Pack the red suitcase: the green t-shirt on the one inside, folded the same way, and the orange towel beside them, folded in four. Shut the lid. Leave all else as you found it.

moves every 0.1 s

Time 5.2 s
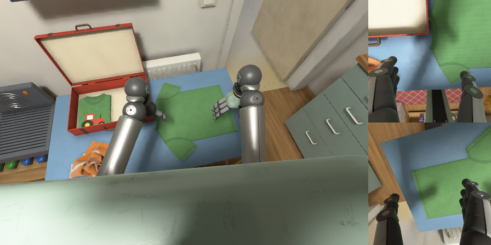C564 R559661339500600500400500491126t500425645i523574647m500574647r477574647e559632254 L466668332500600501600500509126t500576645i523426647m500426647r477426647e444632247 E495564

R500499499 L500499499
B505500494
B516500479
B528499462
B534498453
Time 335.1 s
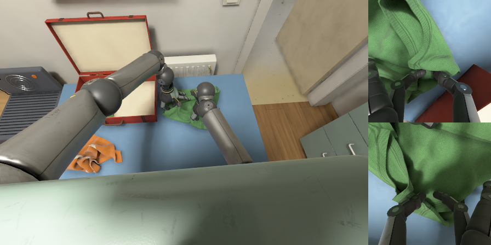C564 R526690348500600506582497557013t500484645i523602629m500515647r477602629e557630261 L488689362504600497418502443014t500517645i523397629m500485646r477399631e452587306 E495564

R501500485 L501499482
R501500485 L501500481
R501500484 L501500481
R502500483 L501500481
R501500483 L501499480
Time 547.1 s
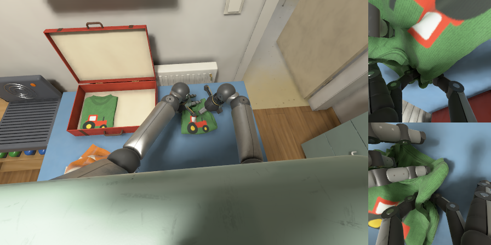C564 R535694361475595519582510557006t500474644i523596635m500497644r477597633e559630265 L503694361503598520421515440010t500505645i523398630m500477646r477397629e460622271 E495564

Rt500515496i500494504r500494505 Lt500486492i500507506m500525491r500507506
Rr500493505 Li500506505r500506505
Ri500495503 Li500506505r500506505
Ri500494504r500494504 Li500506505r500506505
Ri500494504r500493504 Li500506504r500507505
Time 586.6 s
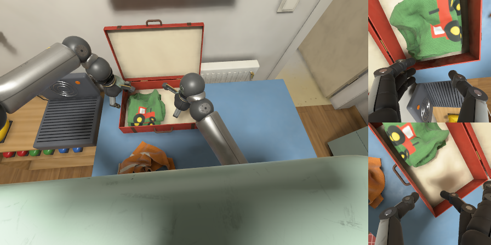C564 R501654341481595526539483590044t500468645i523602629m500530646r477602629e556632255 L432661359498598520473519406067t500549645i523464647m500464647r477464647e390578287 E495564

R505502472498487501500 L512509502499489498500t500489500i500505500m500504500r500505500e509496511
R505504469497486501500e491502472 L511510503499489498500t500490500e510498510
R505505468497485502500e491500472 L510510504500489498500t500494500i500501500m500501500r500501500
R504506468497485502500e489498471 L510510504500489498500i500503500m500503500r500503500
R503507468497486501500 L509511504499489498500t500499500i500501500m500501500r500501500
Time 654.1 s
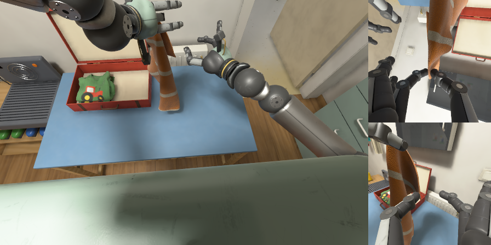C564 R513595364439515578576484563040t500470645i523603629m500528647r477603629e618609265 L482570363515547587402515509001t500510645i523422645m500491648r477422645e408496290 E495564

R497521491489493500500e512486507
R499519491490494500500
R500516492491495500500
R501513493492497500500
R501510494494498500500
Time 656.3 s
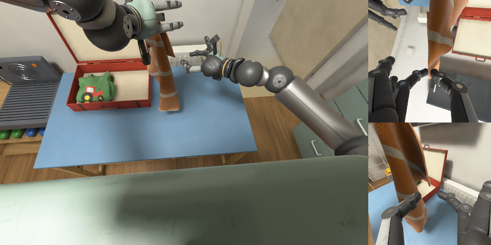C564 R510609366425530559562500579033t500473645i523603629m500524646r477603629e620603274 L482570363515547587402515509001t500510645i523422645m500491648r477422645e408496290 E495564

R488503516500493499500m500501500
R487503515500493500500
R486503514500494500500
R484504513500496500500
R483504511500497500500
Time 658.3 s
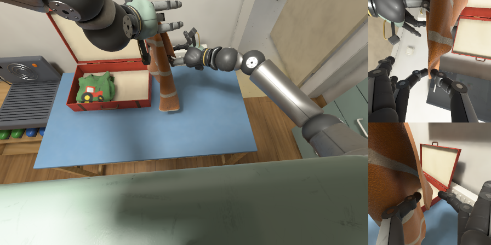C564 R493615380418531548550500586034t500473645i523603629m500525646r477603629e603605290 L482570363515547587402515509001t500510645i523422645m500491648r477422645e408496289 E495564

hold
hold
hold
hold
hold
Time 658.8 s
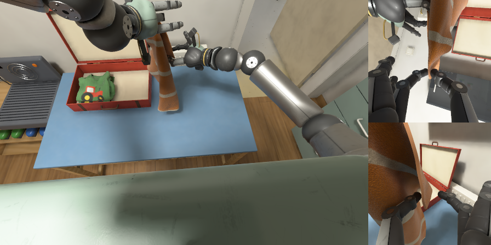C564 R493615380418531548550500586034t500473645i523603629m500525646r477603629e603605290 L482570363515547587402515509001t500510645i523422645m500491648r477422645e408496289 E495564

hold
hold
hold
hold
hold
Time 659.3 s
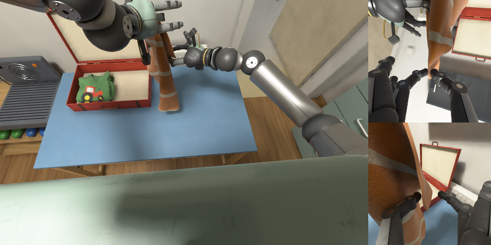C564 R493615380418531548550500586034t500473645i523603629m500525646r477603629e603605290 L482570363515547587402515509001t500510645i523422645m500491648r477422645e408496289 E495564

hold
hold
hold
hold
hold
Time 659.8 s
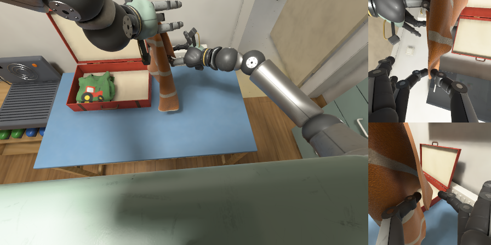C564 R493615380418531548550500586034t500473645i523603629m500525646r477603629e603605290 L482570363515547587402515509001t500510645i523422645m500491648r477422645e408496289 E495564

hold
hold
hold
Rt500504500m500496500
hold
Rt500504500m500496500
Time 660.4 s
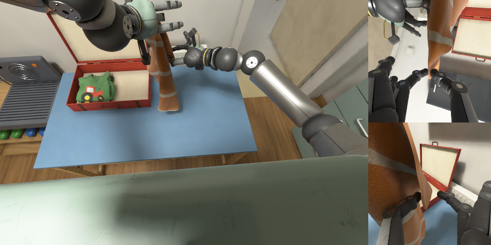C564 R493615380418531548550500586029t500476645i523603629m500523646r477603629e603605290 L482570363515547587402515509001t500510645i523422645m500491648r477422645e408496289 E495564

Rt500504500m500496500
Rt500504500m500496500
Rt500504500m500496500
Rt500504500m500496500
Rt500504500m500496500
Rt500504500m500496500
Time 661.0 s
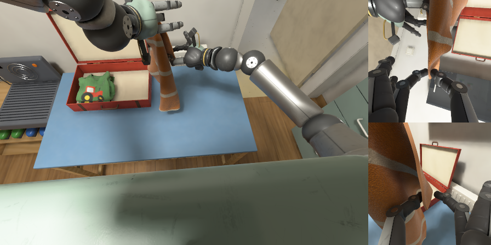C564 R493615380418531548550500586016t500482645i523603629m500516646r477603629e603605290 L482570363515547587402515509001t500510645i523422645m500491648r477422645e408496289 E495564

Rt500504500m500496500
Rt500504500m500496500
Rt500504500m500496500
Rt500504500m500496500
Rt500504500m500496500
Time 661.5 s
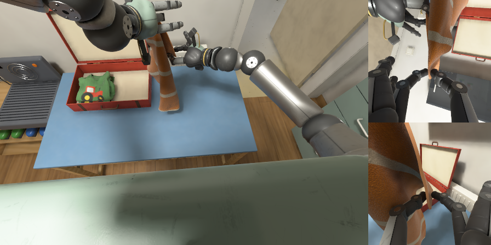C564 R493615380418531548550500586006t500487645i523603629m500511646r477603629e603605290 L482570363515547587402515509001t500510645i523422645m500491648r477422645e408496289 E495564

Rt500504500m500496500
Rt500504500m500495500
Rt500505500m500495500
Rt500506500m500494500
Rt500503499m500497499
Rt500508497i500499501m500488495r500499501
Rt500515493i500496503m500479489r500496503
Rt500519491i500493506m500473485r500493506
Ri500494505r500494505
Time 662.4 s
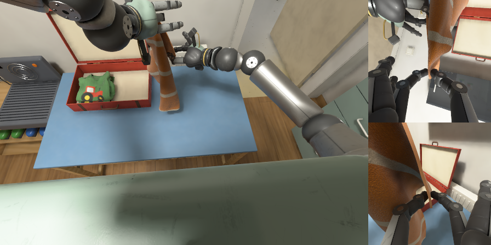C564 R493615380418531548550500586001t500490646i523598633m500508648r477598633e603605290 L482570363515547587402515509001t500510645i523422645m500491648r477422645e408496289 E495564

Ri500494505r500494505
Ri500494505r500494505
Ri500493505r500493505
hold
hold
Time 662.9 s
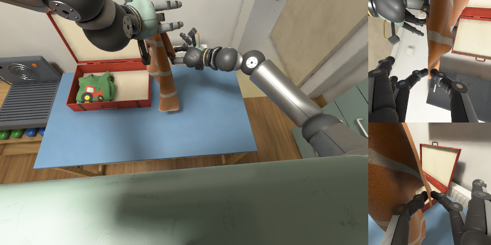C564 R493615380418531548550500586001t500490646i523590640m500508648r477590640e603605290 L482570363515547587402515509001t500510645i523422645m500491648r477422645e408496289 E495564

R508495498500499499500i500497502r500497502 L499500500499497503500
R516491498499498498500 L498500501499494507500
R521488499499497497500 L500499501499492510500
R522488499498497497500 L500500502498491511500
R523486499498497497500 L500501503498491511500e545490507
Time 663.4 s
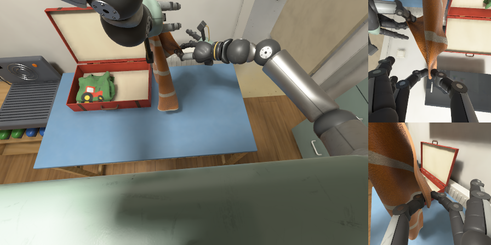C564 R502611379417535544547500588001t500490646i523587641m500508648r477587641e608600291 L481571364497550586400500497001t500510645i523422645m500491647r477422645e422491292 E495564

R522485498498497496500 L498502503498490512500e550489504
R522483498499497496500 L498503503498489513500
R522482498498497496500 L499504504498489513500
R522482498498496495500 L500506504499493508500
R522481499498495494500 L499507505500496501500
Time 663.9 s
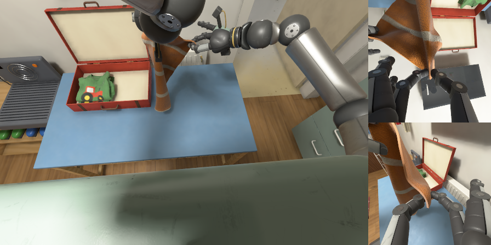C564 R514602379418543537541499591001t500490646i523587641m500508648r477587641e615591293 L480574367474550582404481481001t500510646i523422645m500492647r477422645e445489295 E495564

R520478498497495494500 L498510505501499496500
R519476498497494494500 L498512505502502493500e490508506
R518477498497494493500 L498513505503504491500e485508506
R517479498498494493500 L500513505502504491500
R515481498498494494500 L500511504502503491500
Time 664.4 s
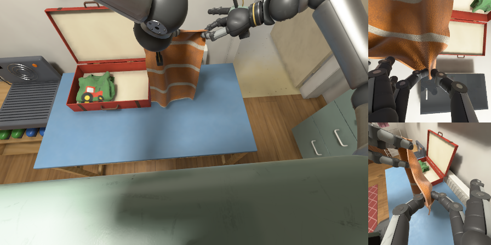C564 R524592378420554528533499595001t500490646i523587641m500508648r477587641e619578299 L481580370483550585401494484001t500510646i523422645m500492647r477422645e441493298 E495564

R512485498498494494500 L501508502502502492500
R509488498498495494500e497478512 L501505501501501494500
R507489498499495495500e498479510 L501503501501500495500
R506491498499496496500e498482508 L501503500501499495500
R505492498499496496500e498483506 L501503500500499496500
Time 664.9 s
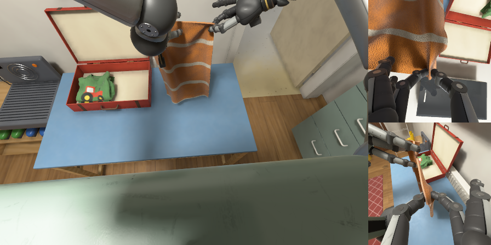C564 R530586378424562518523500597001t500490646i523587641m500508648r477587641e618567304 L482584372490550586401506485001t500510645i523422645m500491647r477422645e437496300 E495564

R505494498499496496500e497483507 L501501500500500496500
R503495498499497496500e497485506 L501500500501500496500
R501496498499497496500e496487505 L501500499501499497500
R501496498500497497500e496489505 L501500498500499498500
Re498493503 L501499498500500499500
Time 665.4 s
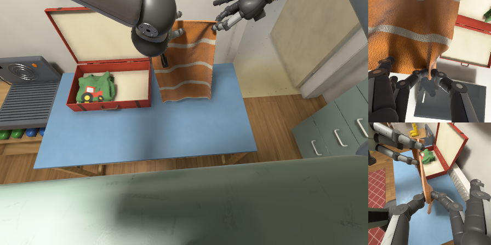C564 R532584377427567513518500598001t500490646i523587641m500508648r477587641e618559307 L483584372492550586402511484001t500510645i523422645m500491647r477422645e436497301 E495564

hold
hold
hold
hold
hold
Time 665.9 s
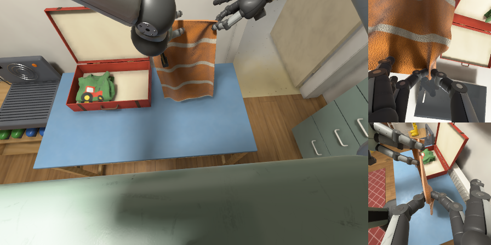C564 R532584377427567513517500599001t500490646i523587641m500508648r477587641e618558307 L483584372492550586402512484001t500510645i523422645m500491647r477422645e436497301 E495564

L498500498
L497500498
hold
hold
hold
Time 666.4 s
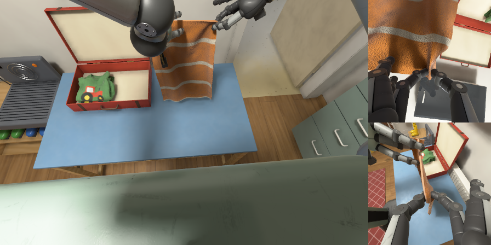C564 R532584377427567513517500599001t500490646i523587641m500508648r477587641e618558307 L483584372492550586402512484001t500510645i523422645m500491647r477422645e435497301 E495564

hold
hold
hold
hold
hold
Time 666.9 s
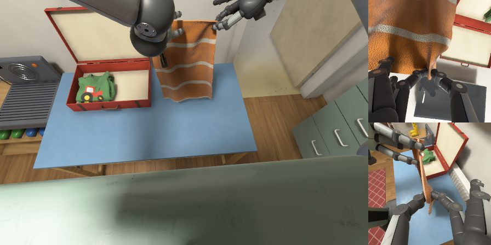C564 R532584377427567513517500599001t500490646i523587641m500508648r477587641e618558307 L483584372492550586402512484001t500510645i523422645m500491647r477422645e435497301 E495564

hold
hold
hold
hold
hold
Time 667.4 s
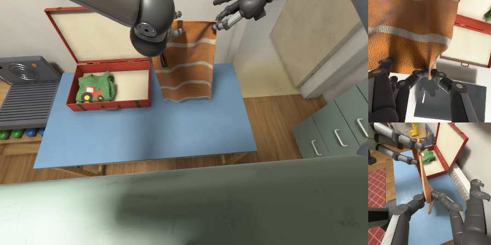C564 R532584377427567513517500599001t500490646i523587641m500508648r477587641e618558307 L483584372492550586402511484001t500510645i523422645m500491647r477422645e435497301 E495564

hold
hold
hold
hold
hold
hold
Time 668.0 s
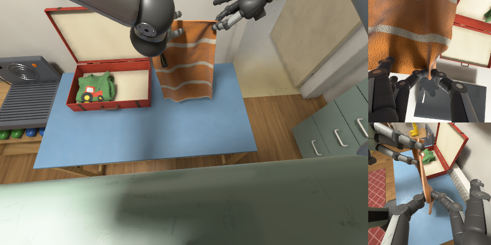C564 R532584377427567513517500599001t500490646i523587641m500508648r477587641e618558307 L483584372492550586402511484001t500510645i523422645m500491647r477422645e435497301 E495564

hold
hold
hold
hold
hold
hold
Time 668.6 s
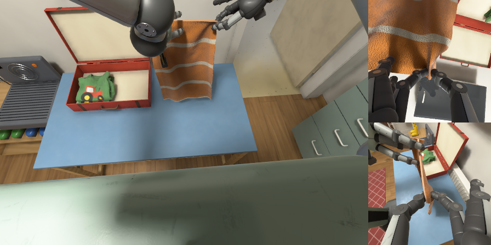C564 R532584377427567513517500599001t500490646i523587641m500508648r477587641e618558307 L483584372492550586402512484001t500510645i523422645m500491647r477422645e435497301 E495564

hold
hold
hold
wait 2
R499501504 L498500504
R498502510500499499500e491492507 L498502510
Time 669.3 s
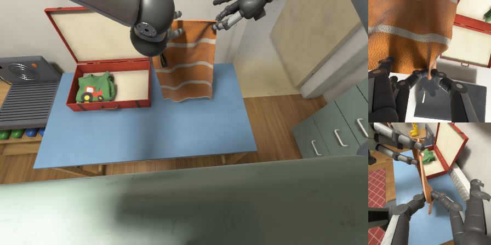C564 R532584378427567513517500599001t500490646i523587641m500508648r477587641e617558307 L483584373492550586402511484001t500510645i523422645m500491647r477422645e435498301 E495564

R497503513e490487510 L497504514499500499500
R497503513500499499500e491486508 L497504513
R498504512500499499500e490489507 L497504512
R499504510500499499500e489491508 L498504510499500500500
R499505509e489493509 L498505509
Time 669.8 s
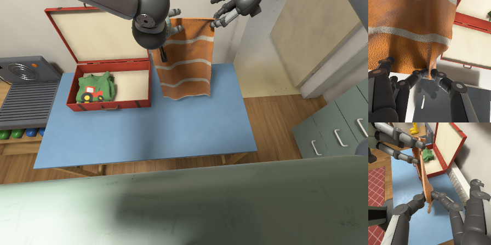C564 R531587385428568511515500599001t500490646i523587641m500508648r477587641e613552311 L482587381492552585402512484001t500510645i523422645m500491647r477422645e433501303 E495564

R499506507500499499500e490493507 L498506507499500500500
R499506505500499498500e491492506 L498507504
R498507502e494495503 L498508502499500499500
R499508499501500498500 L499509499499500499500
R500510495500500498500 L499510496499500500500
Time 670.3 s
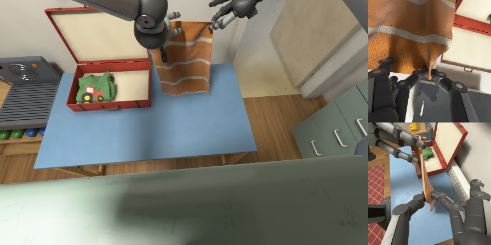C564 R531592388429570510514500599001t500490646i523587641m500508648r477587641e611550313 L482592383493553584402512484001t500510645i523422645m500491647r477422645e433504304 E495564

R500511493500500498500 L500511493499500500500
R500512492500500498500 L500512492499500500500
R500514491500500498500 L500514491498500500500
R499515489500500498500 L499515489e505507504
R500514488500500498500 L500515488499500499500
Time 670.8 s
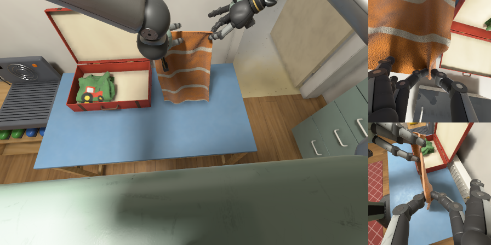C564 R531600385432573510514500599001t500490646i523587641m500508648r477587641e613554311 L482600380493555583402511484001t500510645i523422645m500491647r477422645e434508306 E495564

R501515486500500498500 L500516486499500499500
R500516482500500498500 L500517482499499500500
R500518477499500498500 L501517478498499500500
R502517475499500498500 L502517475e510507504
R502517473500500498500 L501518473499500500500
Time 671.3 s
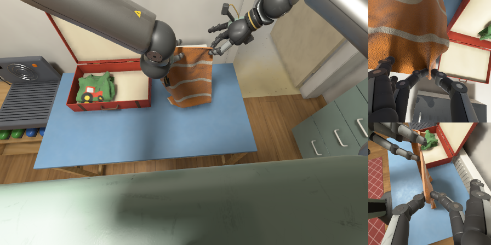C564 R532609375435575509514500599001t500490646i523587641m500508648r477587641e619559305 L483609370493558581402512483001t500510645i523422645m500491647r477422645e438512309 E495564

R501519472500499498500 L501519472499500500500
R501520472500500498500 L501520471498500500500
R501520471500500498500 L501521471497500500500
R501521469499500498500 L502522469497500500500e519514505
R502521468499500498500 L502521468498499500500e523515505
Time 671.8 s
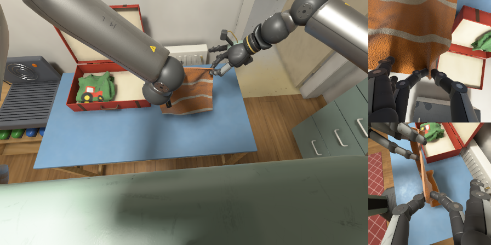C564 R533620360438578509514500599001t500490646i523587641m500508648r477587641e626564297 L484620355493561579402511483001t500510645i523422645m500491647r477422645e446518312 E495564

R503522467500500498500 L503522467498499500500e530511503
R502521469500500498500 L502521469497500500500e534507499
R501520471 L501520471497500500500e529510499
R501519474500499498500 L500520473e520516502
R501519476 L500519476497499499500e517519501
